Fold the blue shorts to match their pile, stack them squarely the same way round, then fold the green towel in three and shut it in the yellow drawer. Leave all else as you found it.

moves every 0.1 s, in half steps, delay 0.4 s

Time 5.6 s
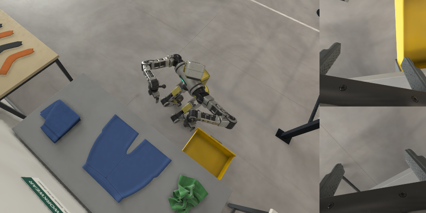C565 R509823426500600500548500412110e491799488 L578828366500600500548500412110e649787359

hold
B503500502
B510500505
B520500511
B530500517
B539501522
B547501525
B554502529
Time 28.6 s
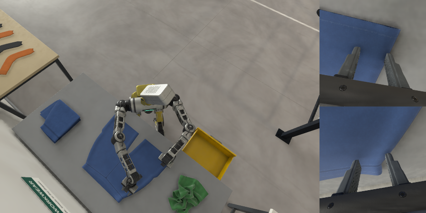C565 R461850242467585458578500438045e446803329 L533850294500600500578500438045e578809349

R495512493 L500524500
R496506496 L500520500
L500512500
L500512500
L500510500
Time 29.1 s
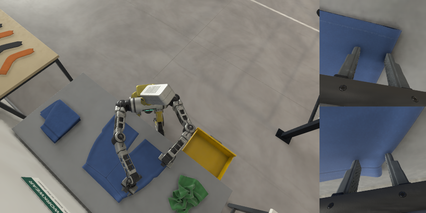C565 R460852241467585459578500438045e447805328 L533853294500600500578500438045e578811349

R500504498 L500508500
R498504498
R498504498 L500506500
hold
R500502498
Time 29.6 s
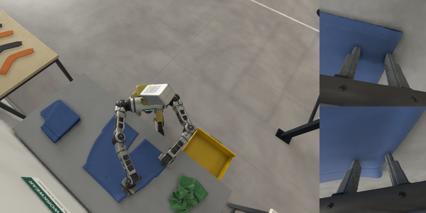C565 R460852240467585458578500438045e447805328 L533854294500600500578500438045e578811349

R500502498
R500504498
hold
hold
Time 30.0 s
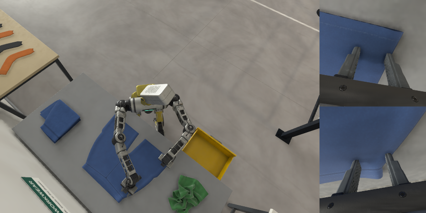C565 R460853240467585458578500438045e447806328 L533854294500600500578500438045e578811349

R498504498
R498508498
R498508498
hold
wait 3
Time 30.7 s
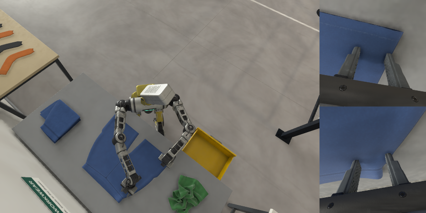C565 R459853240467585458578500438045e447806328 L533854294500600500578500438045e578811349

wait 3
R498508498500500500490 L500508500500502500490
R498508498500500500490 L500508500500502500490
R498508498500502500490 L500506500502500498490
R498508498502502500490 L502506498502500498490
R498508498502500500490 L502508498500500500490
R498508498500500500490 L502508500500500500490
R498508498500500500490 L502508500500500498490
R498508498500500500492 L500508500502500498492
